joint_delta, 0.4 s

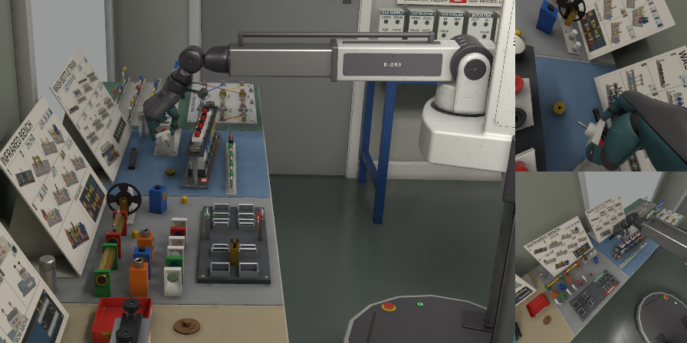R joints -13 88 248 5 -58 -41, 837 194 97, 7 -31 -95, 68 71 -18, 19, tips 15 18 122, 15 71 123, 7 32 71, -8 28 65, -17 31 57. Torso joints 640. Base. Camera 61 2127 849, 23 -90 -38, -96 -26 3

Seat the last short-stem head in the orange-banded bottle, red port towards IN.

R435500492100504781485t501516496i502484497m500501498r500501497l501500501 B500500500
